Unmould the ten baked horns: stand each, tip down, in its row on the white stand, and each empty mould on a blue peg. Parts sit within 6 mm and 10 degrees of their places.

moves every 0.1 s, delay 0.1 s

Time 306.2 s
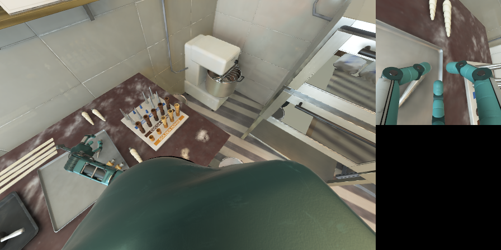C560 R365673325488556582587466536032t500476652i521512652m479512653e450633263

R500513492506495495500
R501506497502498498500
hold
hold
R500501500
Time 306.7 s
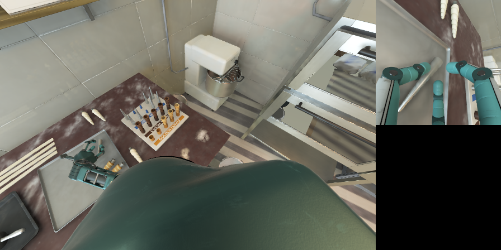C560 R365678321486550585581456539032t500476652i521512652m479512653e451633261

R499506500
R499511500
R499511500500499500500
R500509500t500503500i498499500m503498500
R501506500t500505500i496498500m505497500
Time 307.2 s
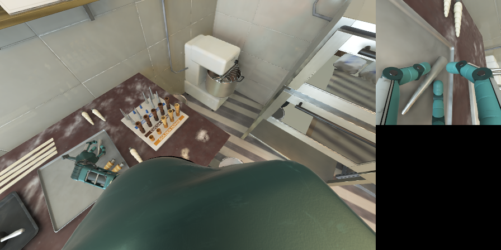C560 R365682321485550585581456539032t500476652i521512652m479512653e450633261

Rt500505500i496498500
R500502500t500505500i496498500m505497500
R500502500t500504500i496498500
Rt500502499i496498498m504498498
Rt500503498i496498498m505497497
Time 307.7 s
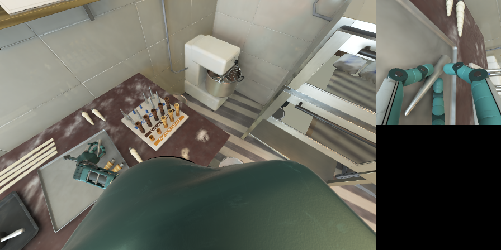C560 R365684321485550585581457540019t500482653i516509653m485509653e450633261

hold
Rt500502499i499500499m503498498
hold
hold
R500491501
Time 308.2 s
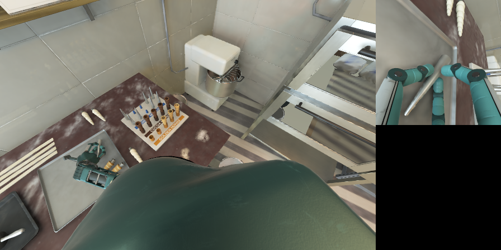C560 R365684321485550585581457540016t500483652i513507650m485508652e450633261

R500481502499501502500
R500477507496504505500
R502480511492508508500
R502483516490510510500
R503487520490510511500
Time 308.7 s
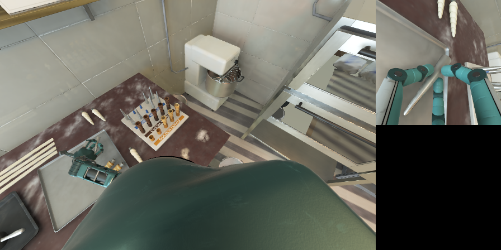C560 R365676324486554583586464537016t500482652i513507650m485508652e451633263

R505488524490511511500
R506488525489511511500
R506489526489510511500
R507489526489510511500
R508489527489511511500
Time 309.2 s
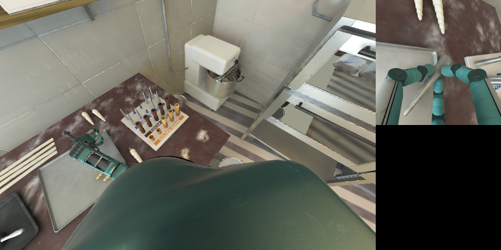C560 R368670336489568573596489524016t500482652i513507650m485508652e451631270

R509489527489511511500
R509488528490511511500
R510488528489511511500
R511488527489510511500
R512488526489510511500
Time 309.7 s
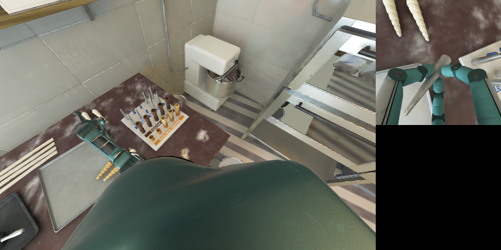C560 R373664350488579560599513504016t500482652i513507650m485508652e451628279

R514488526489510511500
R515487527489510511500
R515487526489510511500
R516487525489510511500
R517487524489510511500
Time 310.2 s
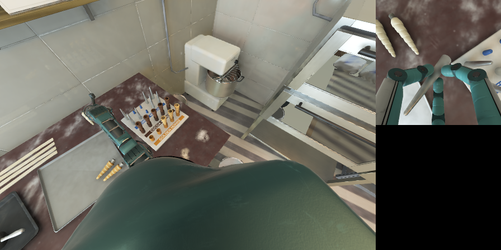C560 R380658363480587545593531481016t500482652i513507650m485508652e454625289

R518488524488510511500t500503499m502498499
R518489524488510510500
R519490523488509510500
R519491521487509510500
R520493519487509510500
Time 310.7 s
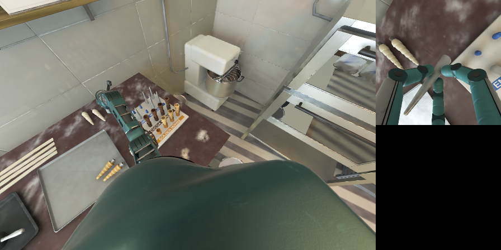C560 R389652376469590530580542457016t500483652i513507650m485509652e459620299

R520497517487509510500
R521503514487509509500
R522507511486509509500
R523512508486509509500
R522516506485508508500
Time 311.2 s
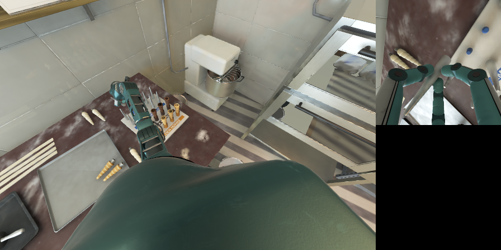C560 R400651384457589513563541434016t500483652i513507650m485509652e466617306

R521519504485508508500
R517517503487507507500
R513516501489506505500
R507508500494504503500
hold
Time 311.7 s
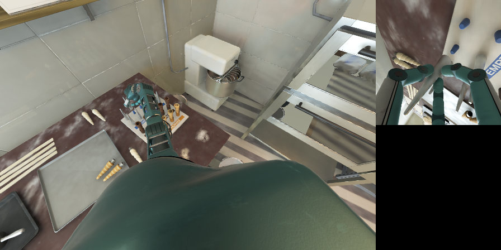C560 R409660385445584498548529417016t500483652i513507650m485509652e473616310

hold
hold
R499501500500499501500
R499503501
R500509501500500501500
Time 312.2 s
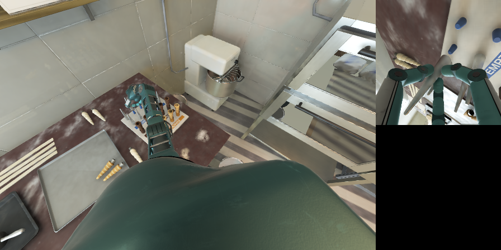C560 R410661385444583497547529416016t500483652i513507650m485509652e473616310

R500516500m502497499
R500522500
R500524500
R500520500m502497499
R500514500m502497499
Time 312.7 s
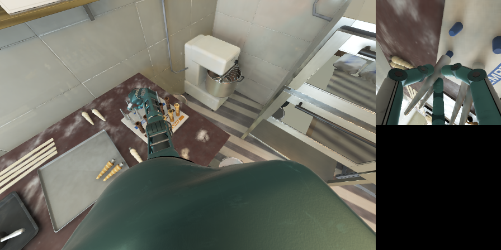C560 R409670385443582497547529416016t500483652i513507650m485509652e473614312

R500507500m502497499
Rm503497499
R500500500m503497499
Rm503497499
Rm502498499
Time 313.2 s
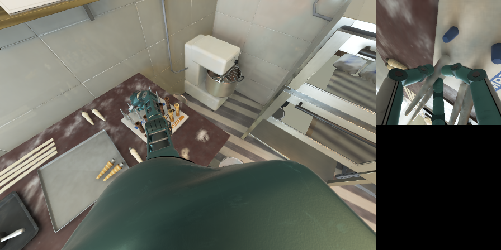C560 R409674385443582497546529416016t500483652i513507650m485509653e472613313

Rt500501499m501499499
Rt500499500m499500500
Rt500498500i501501500m499501500
Rt500498500i502501500m498501500
Rt500498500i503502500m498501500
Rt500496500i505503501m495503500
Rt500496500
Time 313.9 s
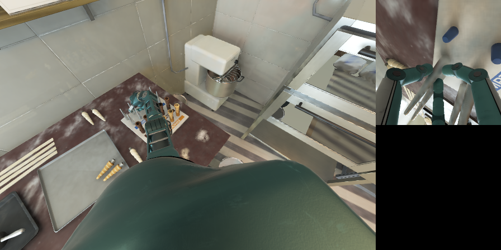C560 R409674385443582497546529416021t500480652i514508650m483510653e472613313

Ri504502502
Ri503502502
R502499501
R509492504
R515483506500499500500t500497501i503502500m498501500
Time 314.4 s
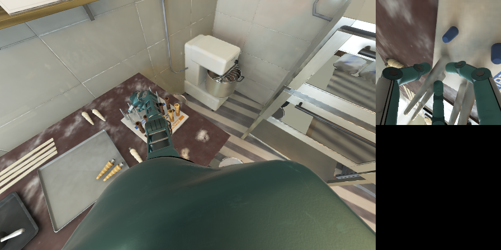C560 R410674385443582497546529416031t500476652i520512652m479512653e473613313

R516474505501498500500t500491501i508505500m493504500
R512469501502496499500t500488500i511506500m490506500
R501467494505492498500
R487467486508488497500
R477470476509485496500
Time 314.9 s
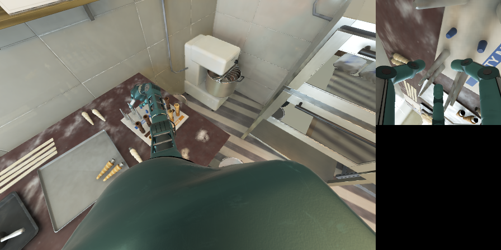C560 R415660387445583497552532421053t500465652i530517653m470517653e476616311

R473474470510484496500
R471481464509484497500
R472489459509484497500
R475497456509484497500
R479504453509484497500
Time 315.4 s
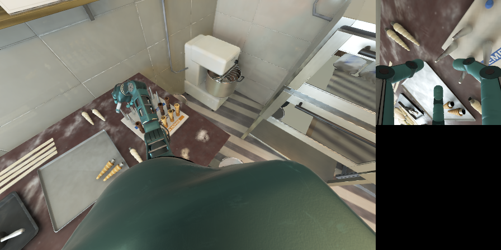C560 R402648370451587498574540445056t500464652i532518653m468518653e470622304

R484510451508484497500
R489513450508485497500
R493515449507485497500
R497516449507485497500
R499517448507485497500
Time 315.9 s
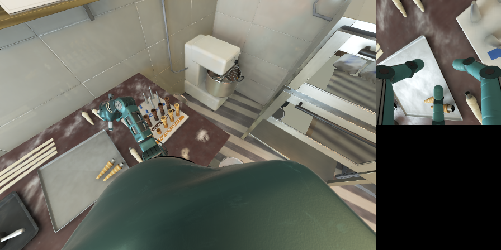C560 R394654341458591499589541478056t500464652i532518653m468518653e470634285

R501516448507486496500
R504515448506486496500
R505514449506486496500
R507513449506485496500
R508512449506485496500
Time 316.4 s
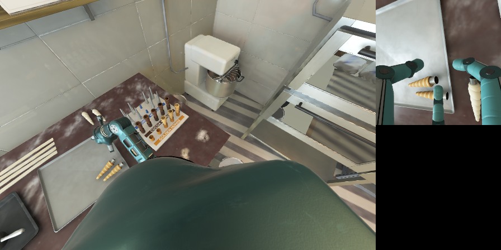C560 R396662313464593502593535508056t500464652i532518653m468518653e476643269

R509512450506484495500
R509512453507484495500
R508512462506486495500
R506512472505488496500
R503507485503493498500
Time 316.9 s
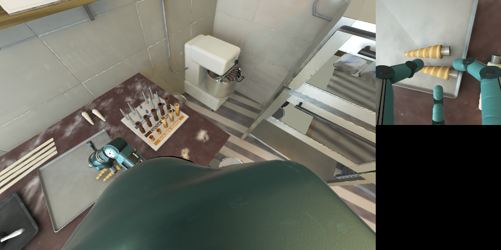C560 R400668291471596505590526535056t500464652i532518653m468518653e481646259

hold
hold
hold
R500510503
R499519505
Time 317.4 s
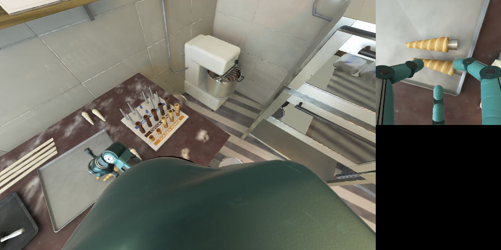C560 R401670287472596506588523541056t500464652i532518653m468518653e483646257

R499522504
R499521503
R499519502
R498515501t500502500i497498500m503498500
R499509500t500505500i495497500m505497500
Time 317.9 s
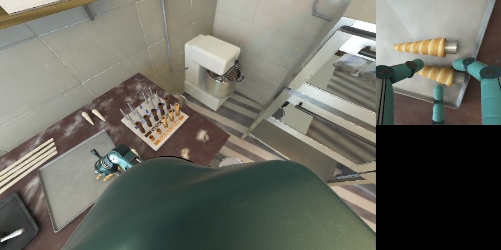C560 R401680289473596505588523541056t500464652i532518653m468518653e484647256

R500504499m505497500
R501502499t500504500i497498500
Rt500503499i495497498m505497498
Rt500506498i491495497m508495497
R500501500t500507498i489494496m510494496
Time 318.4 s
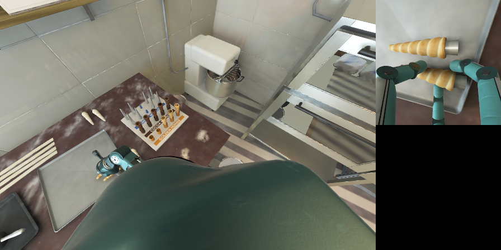C560 R401683289472596505588523541044t500470652i526515652m474515652e485647256

Rt500506498m510494496
Rm510494496
hold
hold
R500489501
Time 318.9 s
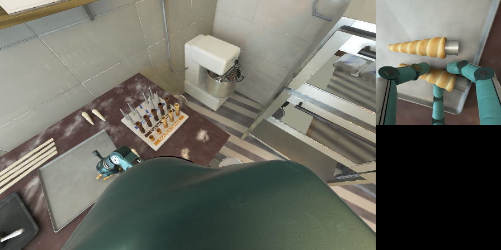C560 R401683289472596505588523541035t500474650i522512651m476514651e485647256

R500477502
R501472507504501499500
R503474513509501497500t500501500i493497497
R506477521513502496500i493497497
R508481529516503496500i493497497m510495496
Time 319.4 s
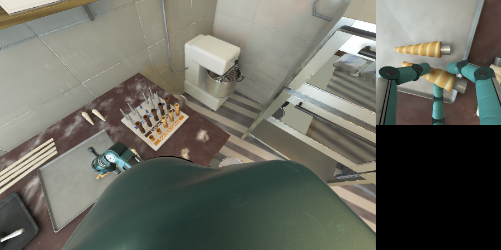C560 R401673292474596512589519541034t500476650i521512651m477513651e482646258

R510482535517503495500i493498498
R511483537517503494500i493498498
R512483537517503494500i493498498
R512482536518504494500i493498498
R513481535517505494500i492498497
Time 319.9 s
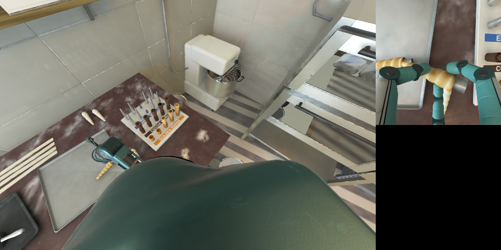C560 R407663311484590541592498539034t500476650i521512651m477513651e479645261

R514479534516505493500i492498497
R514477534516505493500i492498497m510495497
R514476533516505492500i492498497m510495496
R515474531516506491500i492499497m510495496
R516472530515506491500i492499497m510495496
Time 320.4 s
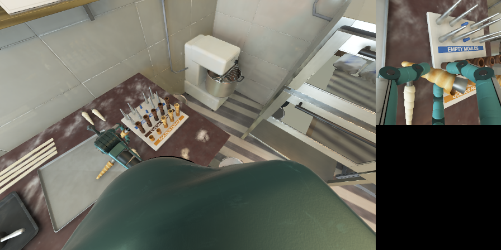C560 R415651330499574567593476527034t500476650i521512651m477513651e474643264

R518471529513506490500i492499497m510495496
R520470528512507488500i492499497m510495496
R523472524510507486500i492499497m510495496
R526476521508506485500i492499497m510495496
R530488515506506484500i492499498m510495496
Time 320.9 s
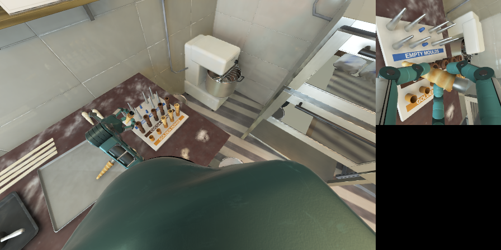C560 R426635345522554581588453508034t500476650i521512651m477513651e468640270

R532500509504506483500i492499498m510495496
R533514503502505483500i492499498m510495496
R532525498500504482500i492499497m510495496
R529533494498504482500i492499497m510495496
R526536492497504483500i492499497m511495496
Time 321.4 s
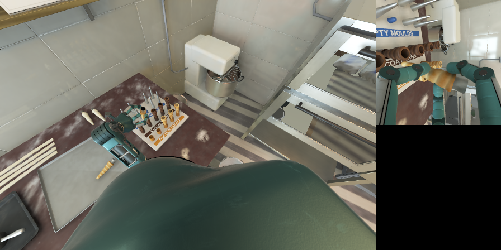C560 R443637350544539581569428497034t500476650i521512651m477513651e471641269

R520533493498503485500i492500497m511495496
R515526494498502487500t499500500i492500497m511495495
R508515496498501492500i492500497m511495495
Ri492500497m510495495
Ri492500497m509496496
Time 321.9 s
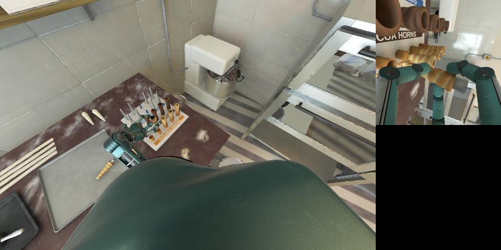C560 R454652346556529577549413498034t500475650i521512651m478513651e478644263

R500500500i492500497m510496496
Ri492500498m510495496
R501501500498500500500i492500498m510495496
R500502499495499500500i492500498m510495496
R500502499494499501500i492500498m511495496
R500504499494499501500i491500497m511495496
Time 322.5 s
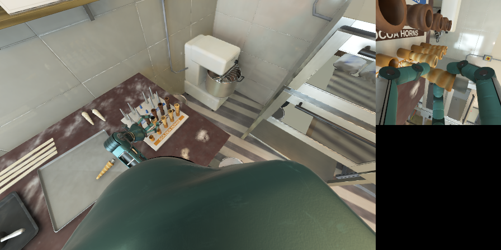C560 R454652346556532577549413501034t500475650i522512651m478513651e477644264

R501510500i491500497m511496496
R501516500i491500497m510496496
R500522500i492500497m510496496
R499525499i492500497m510496496
R500520499i492500498m510496496
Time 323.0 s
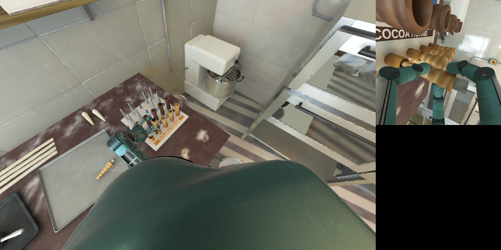C560 R454659346555536575549413506034t500475650i521512650m478513651e478644263

R500513500i492500498m510496496
Ri492500498m511496496
R500502500i491500498m511495496
Ri491500497m511496496
Ri491500497m510496496
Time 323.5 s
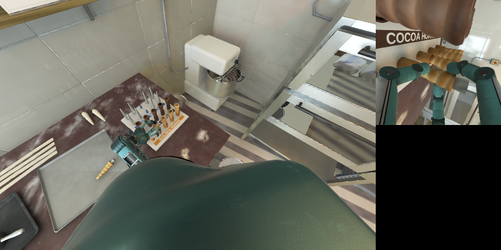C560 R454666346555536575549413506034t500475650i522512651m478513651e480645262

Ri494500498m508497497
Ri498500499m503499499
Rt500499500i501500500m499500500
Rt500498500i501501500
Rt500497500i502501500m499501500
Rt500497500i502501500m498501500
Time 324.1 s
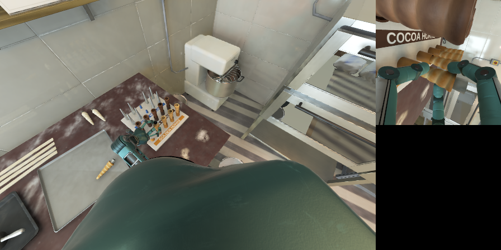C560 R454666346555537575549413506037t500474650i523513651m476514651e480645262

Rt500494500i506503500m495503500
Rt500494501i507504501m494503500
Rt500494502m495503501
hold
R499499499
